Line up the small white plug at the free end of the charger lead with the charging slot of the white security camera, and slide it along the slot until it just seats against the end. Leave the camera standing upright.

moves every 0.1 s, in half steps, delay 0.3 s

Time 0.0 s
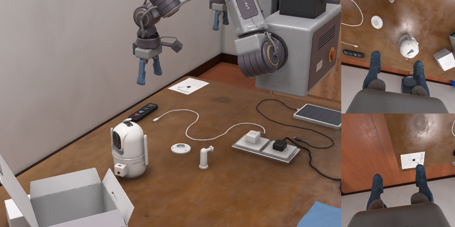C525 R547655784500600500447500415072e589577739 L483645624500600500447500415072e539570640

hold
B501499503
B502497510
B504495521
B507492532
B510489543
B512487552
B513485560
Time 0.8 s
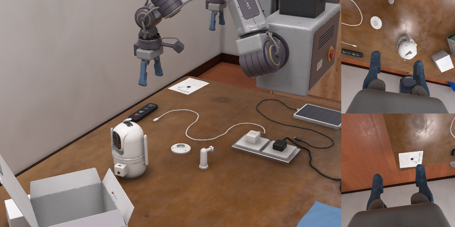C525 R542655784500600500451500413072e587577740 L484645621500600500450500413072e540570639

B515484567
B517482573
B518481578
B518481581
B519481583
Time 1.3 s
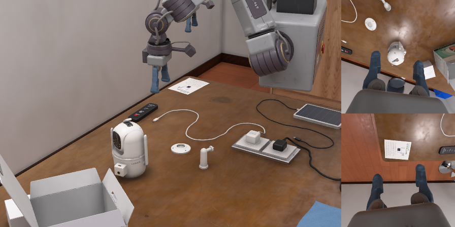C525 R515655779500600500470500405072e569577746 L492645608500600500470500405072e542570638

B519480583
B519480582
B518481579
B517482575
B516483570
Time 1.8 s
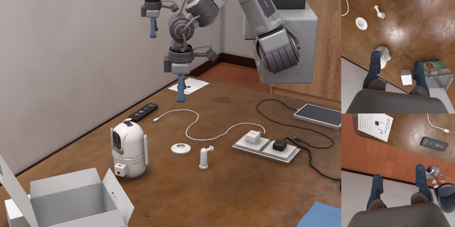C525 R478655763500600500499500400072e540577747 L507645593500600500499500400072e546570636

B514485563
B512487555
B510489546
B508491536
B506493526
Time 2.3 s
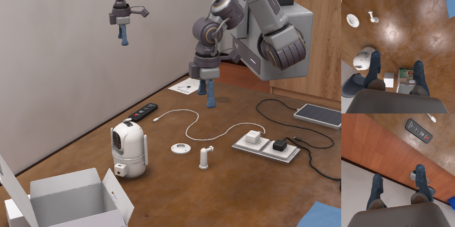C525 R452655741500600500525500403072e515577741 L523645584500600500524500403072e550570635

B503496515
hold
hold
hold
hold
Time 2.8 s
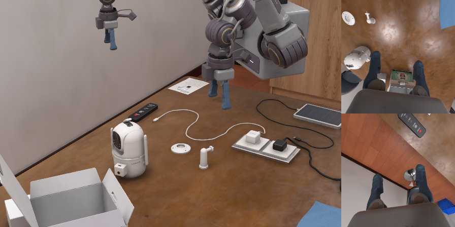C525 R443655730500600500534500406072e505577736 L530645581500600500534500406072e552570636

hold
Le508496497
Le518490494
R502502499500500500460 L498500501500500500489e525488494
R506508495500498500460 L496502511500506500500e518490501
R512516489500494503460 L488504524500512500500
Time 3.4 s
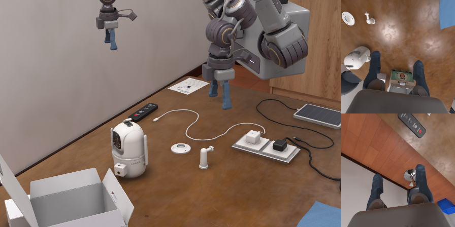C525 R444655731500600500534500406072e505577736 L530645581500600500534500406072e552570636

R521526482498490504500 L477508545500522500500
R530538473498484507460 L465512566500532500500
R542546463496480508500 L455514587500540500500e509500546
R552554456494476509500 L449514599500546500500e524494542
R561556451493476510500 L443514608500548500500e536488531
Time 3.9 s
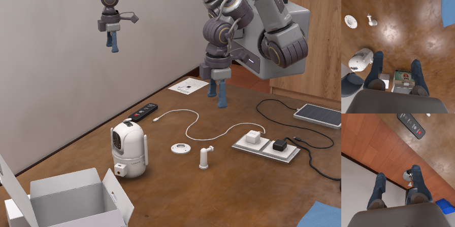C525 R446658729498600500537500407052e505576736 L528646586500600500527500404061e555569637

R566558448493474510500 L441512615500550500500e536488521
R570556447493474510500 L439512619501550502500e528490514
R570556447493474510500 L439512619501550502500e517494510
R572556446493474510500 L439514619501550502500e508496501
R570558447493474510500 L439514616503550500500e501498492
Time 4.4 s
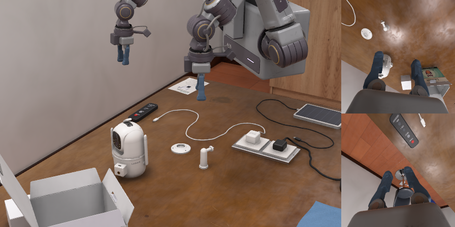C525 R456669720492600495551500414025e509575732 L518649605500600499497499400061e559568644

R570562450492474509500 L441514615503550500500e492502486
R567566452492474509500 L443514608503550500500e484506485
R563572457490472507500 L447516603501550502500e476508485
R558576461490472507500 L451518595501550502500e470512487
R550578467490474507500 L455520587501548502500e466514491
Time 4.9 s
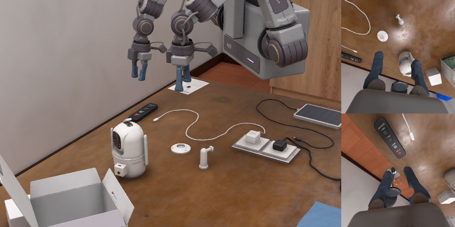C525 R470680710487598489566501425025e510575727 L506652628501600500464500407061e560567645

R542578473490476507500 L459522576501548502500e464516495
R531574482490478507500 L467522562501546502500e466516498
R522566486492482506500 L473522548501544502500e470516497
R514556492494486505500 L482522533501536502500e478514497
R509546496 L488520521500530500500e482510496
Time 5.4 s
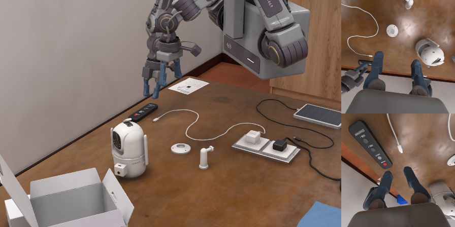C525 R480695703484597480578500437025e504582720 L497655645500600499436500423061e555570644

R504534499498494501500 L494516512500520500500e486508495
R502524499 L498514507500514500500e490506493
L498510501e492504493
Le496502495
hold
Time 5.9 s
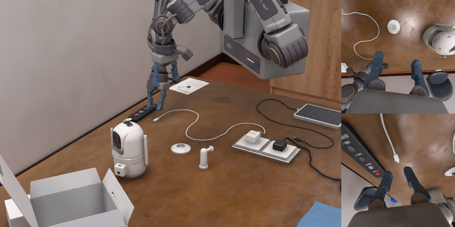C525 R482705701484596476583500444025e496591718 L494659651500600500420500439061e550572643

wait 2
R501506502500500500494
R502514503
R506524508
R508532511
R507534512
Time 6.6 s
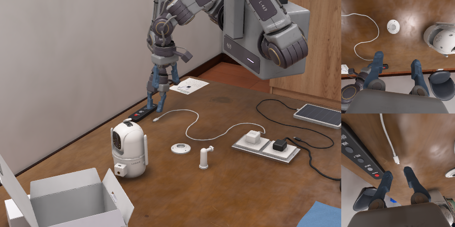C525 R482707701484596476583500444025e496593718 L494660651500600500419500441061e549573642

R506534511
R503528508
R502522503
R501516502
R500512500
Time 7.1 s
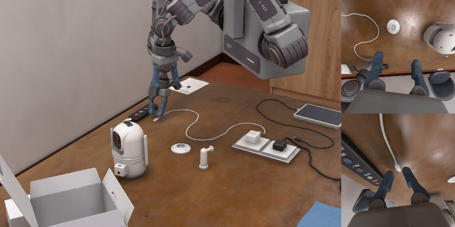C525 R483712703484596476583500444019e492598717 L494660651500600500419500441061e549573642

R500510500
R500508500
R500506500
hold
hold
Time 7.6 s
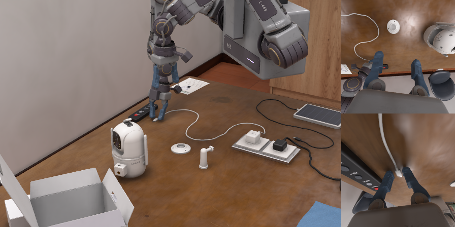C525 R484716703484596476583500444019e491602717 L494660651500600500419500441061e549573642

hold
R500502500
R500504500
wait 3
R500502500
R500502500500498500491
R500502500500498500491
R500502500500500500491
R500502500500500500500
R500502500500500500492
R500500500500500500494
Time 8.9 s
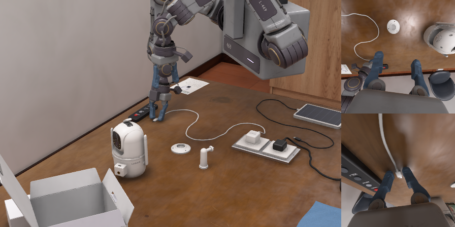C525 R484716703484596476583500445018e490602717 L494660651500600500419500441061e549573642

R500500500500500500495
R500500500500500500495
R500498500
R500482500
R502462499
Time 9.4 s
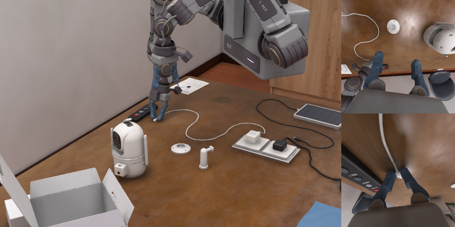C525 R484717703484596476583500445010e490603717 L494660651500600500419500441061e549573642

R500430497
R501402494
R501378492503504498500
R503366488505508494500
R506372485513516488500
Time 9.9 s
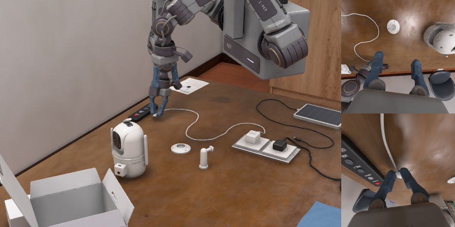C525 R484710703484596476583500445010e492598718 L494660651500600500419500441061e549573642

R507388482520524483500
R507412482525532476500
R507432482525536474500 L500500500
R508450484526536471500
R510462483524536469500
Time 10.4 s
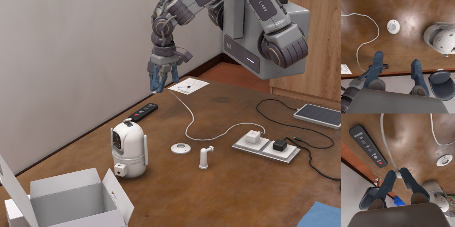C525 R485686701488598483578499438010e510577720 L494660651500600500419500441061e549573642

R510472483523536468500
R510476483522536469500
R510480483519536468500
R508484484518536467500
R508486484514536465500
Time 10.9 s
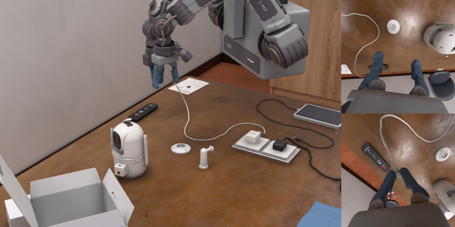C525 R486677697508600502558497419010e516574719 L494660651500600500419500441061e549573642

R508490484512536463500
R508490481511536464500
R508492481510536463500
R508492481508536464500
R508494481507534462500
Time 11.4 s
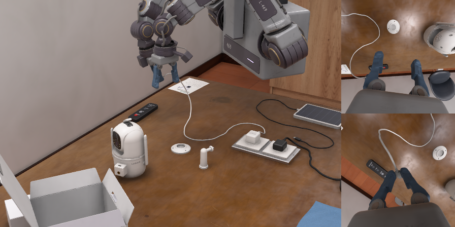C525 R488674694529595507538495408010e510577720 L494660651500600500419500441061e549573642

R508494481504534462500
R508496481501536462500
R508496481500536463500
R507496480497536462500
R507496480496534465500
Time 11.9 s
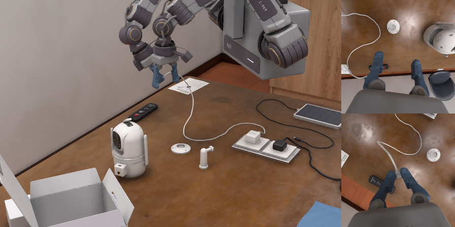C525 R490673690553585502514493401010e499584725 L494660651500600500419500441061e549573642

R507496482495532466500
R504496485496528471500
R503498488495522476500
R503498490495516484500
R502500493496512488500
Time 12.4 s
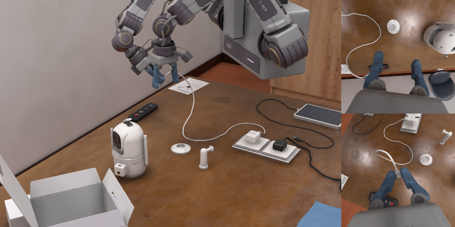C525 R491672686571570486489491401010e490594735 L494660651500600500419500441061e549573642

hold
R500500497
hold
hold
hold
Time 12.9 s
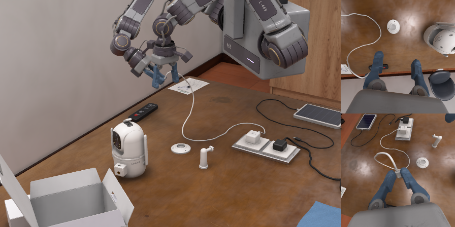C525 R492672685575562477478490403010e487600741 L494660651500600500419500441061e549573642

hold
hold
hold
hold
hold
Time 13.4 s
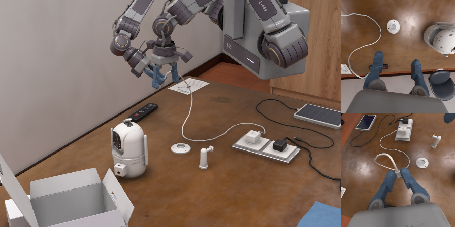C525 R492672685575561477478490403010e486601741 L494660651500600500419500441061e549573642

hold
hold
hold
hold
Le496500481
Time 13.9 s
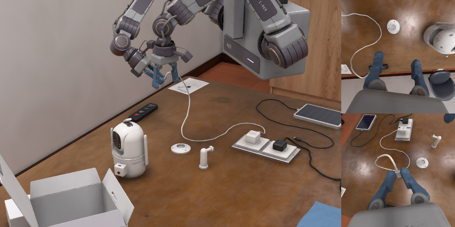C525 R492672685575561477478490403010e486600741 L494660651500600500419500441061e549573642

hold
hold
hold
hold
hold
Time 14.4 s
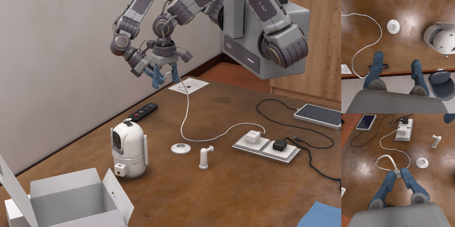C525 R492672685575561477478490403010e486600741 L494660651500600500419500441061e549573641

hold
B501498503
B502495508
B504490515
B506485521
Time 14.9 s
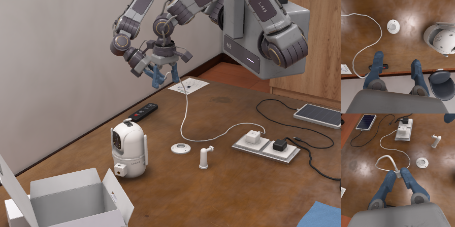C525 R492672684575561477478490403010e486600741 L494660651500600500419500441061e549573640

B508480528
B510476534
B512472541
B514469547
B516465552
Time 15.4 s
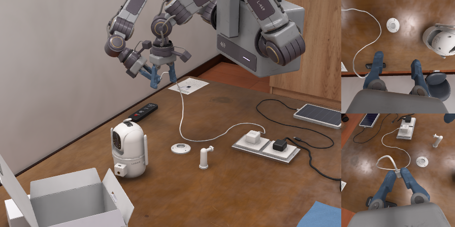C525 R487672684577561482485490402010e479600740 L492660651500600500424500435061e547573643

B518462557
B520458562
B521455567
B522452571
B524450574
